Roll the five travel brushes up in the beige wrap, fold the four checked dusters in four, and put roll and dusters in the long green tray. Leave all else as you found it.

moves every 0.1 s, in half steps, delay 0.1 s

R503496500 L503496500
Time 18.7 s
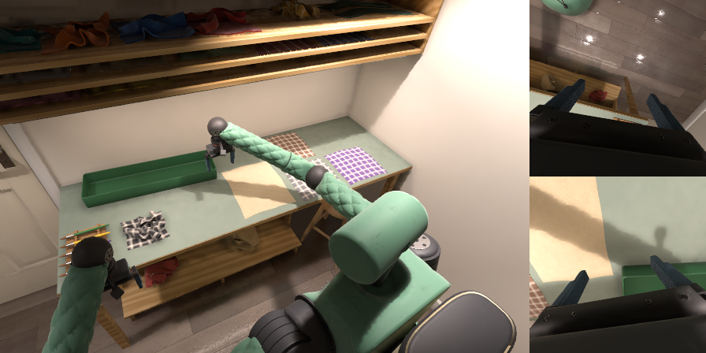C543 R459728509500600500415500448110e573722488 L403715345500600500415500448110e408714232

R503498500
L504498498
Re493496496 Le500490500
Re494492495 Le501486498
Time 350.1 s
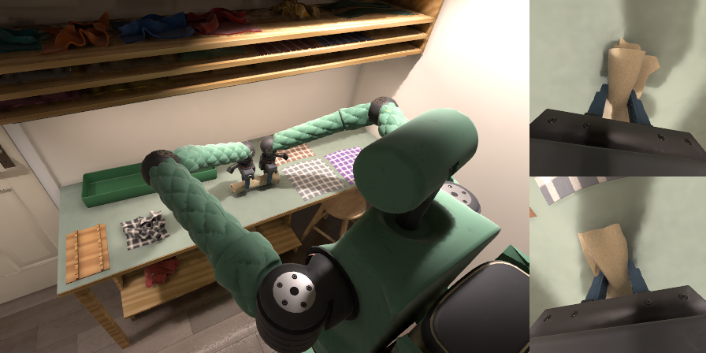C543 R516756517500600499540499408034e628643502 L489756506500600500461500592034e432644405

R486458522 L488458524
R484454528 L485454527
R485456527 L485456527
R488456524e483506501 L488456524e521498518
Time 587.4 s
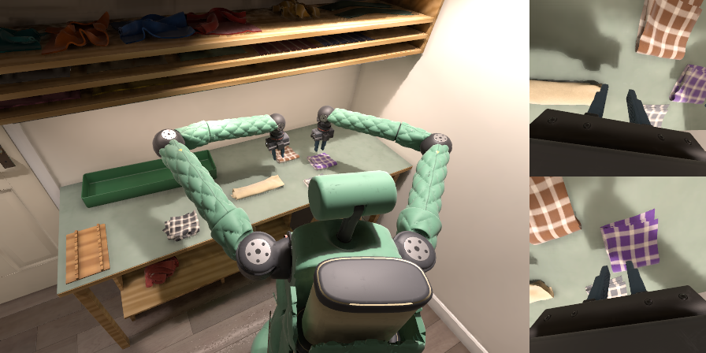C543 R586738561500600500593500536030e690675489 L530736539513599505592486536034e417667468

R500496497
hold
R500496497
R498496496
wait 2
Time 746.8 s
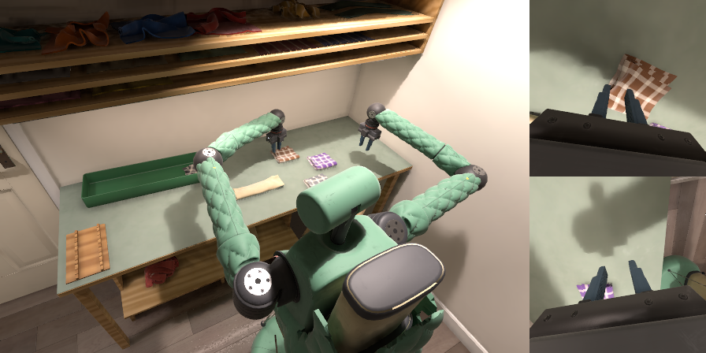C543 R647732563500600500551500414039e727698467 L530750574506600504575492566027e452687467

L522480490496468505503
L522484490495468506500
L519488490495470506500e545494518
L519492490496468505500e539494513
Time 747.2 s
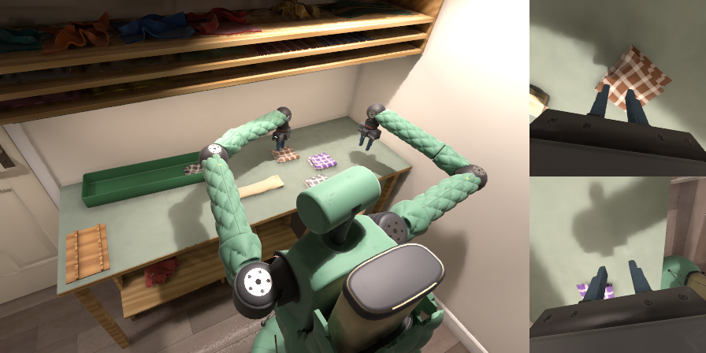C543 R647733563500600500551500414039e727698467 L535747572501600502557498582030e458684468

L519494490499468502500e532502512
L516498490498468499500e525508508
L513500490500468500500
L513502490500468500500
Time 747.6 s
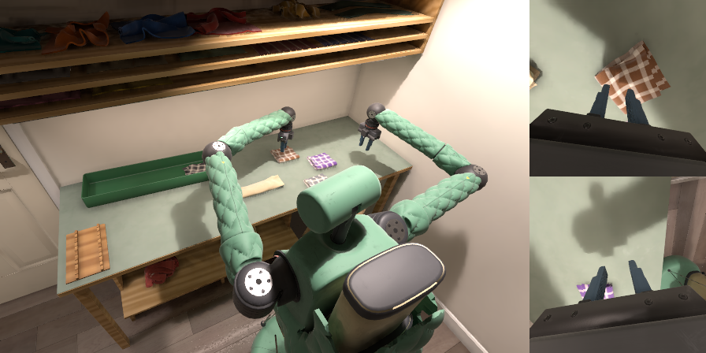C543 R647733563500600500551500414039e727698467 L539747570500600500535500594030e461681469

L515502492500468500500
L515504492500468500500
L515504492500466500500
L513504490500466500500e523510510
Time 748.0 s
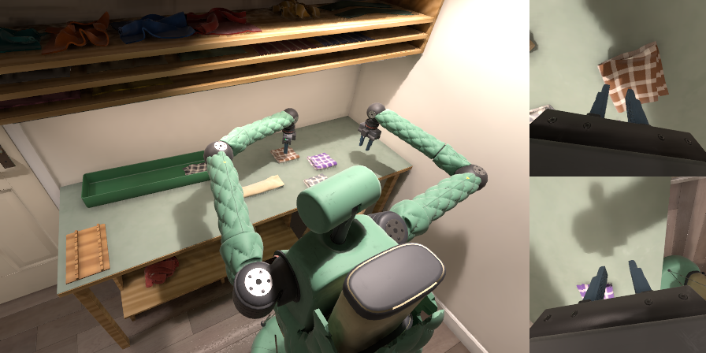C543 R647733563500600500551500414039e727698467 L542748569500600500511500599030e463681470

L513504490500468500503e525504508
L512504492500468500500
L512504492500468500500
L511502491501468498500
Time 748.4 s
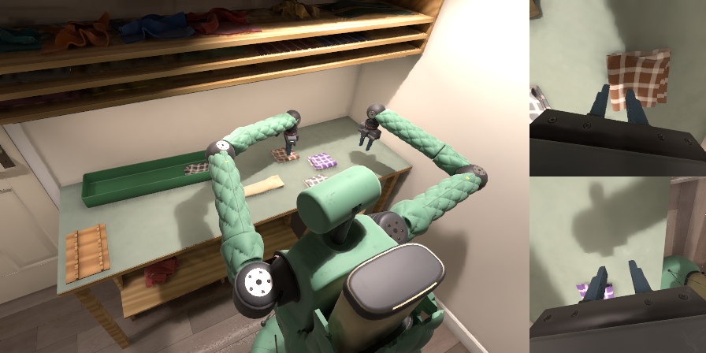C543 R647733563500600500551500414039e727698467 L545750568500600500485500599030e464680470

L509502492501468498500
L508502494500468500500
L508502494500470500500e525502508
L504500495500480500500e520504507
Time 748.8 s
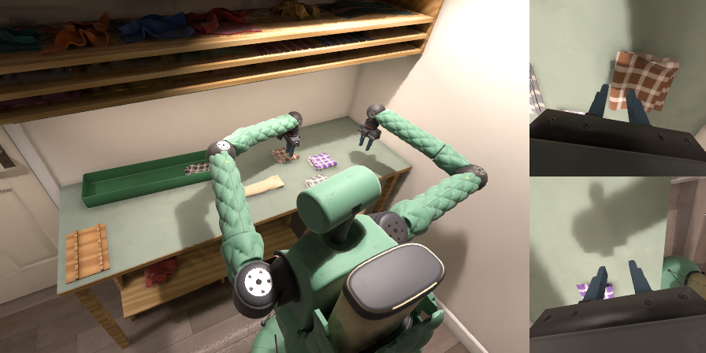C543 R647732563500600500551500414039e727698467 L548751567500600500462500592033e465680470

hold
hold
hold
L504506493500502500497
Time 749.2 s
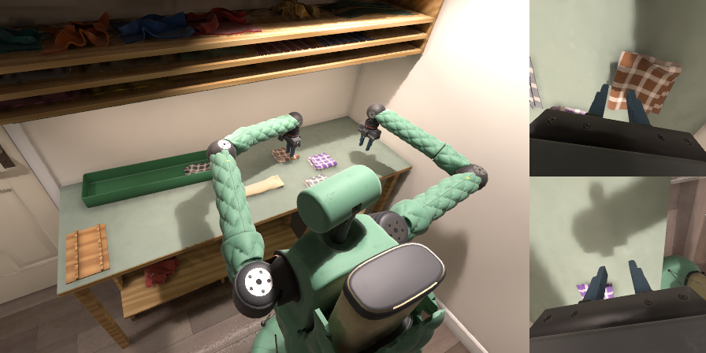C543 R647733563500600500551500414039e727697467 L548751567500600500456500590033e465679470

L506516490500504500500
L505522491500506500500
L502522494
L501520496
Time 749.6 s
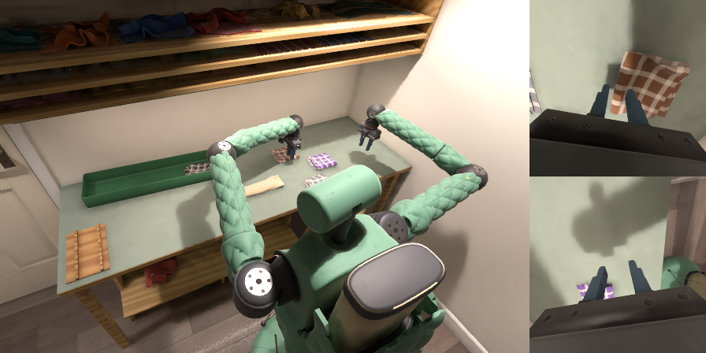C543 R647733563500600500551500414039e727697467 L549756565500600500459500591030e465681471

L500516497
L498516499
L499514502
L499512502
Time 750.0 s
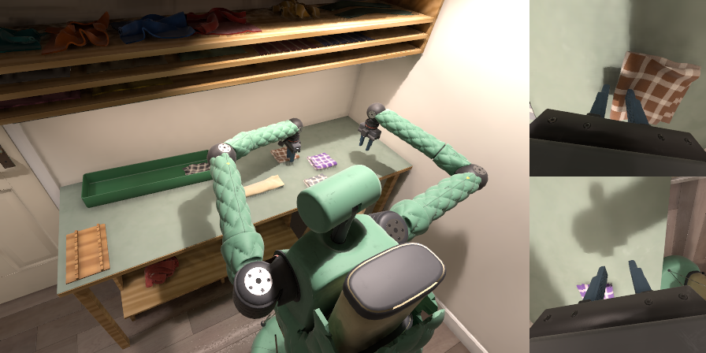C543 R647733563500600500551500414039e727697467 L549760565500600500459500591030e465684471

L497510500
hold
hold
hold
hold
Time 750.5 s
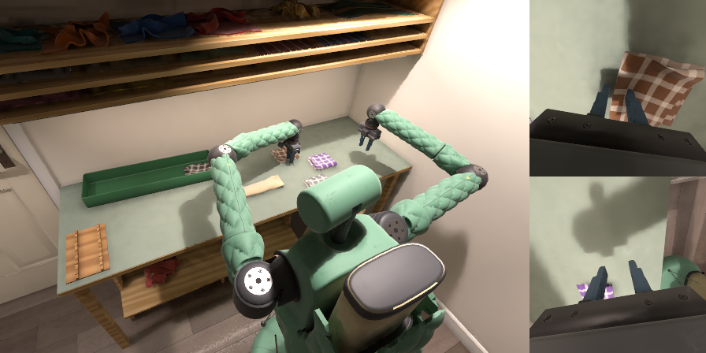C543 R647733563500600500551500414039e727697467 L549762566500600500459500591029e466686471

L498500499500500500495
L497500500500500500492
hold
L498500499500500500496e519506506
L497500500
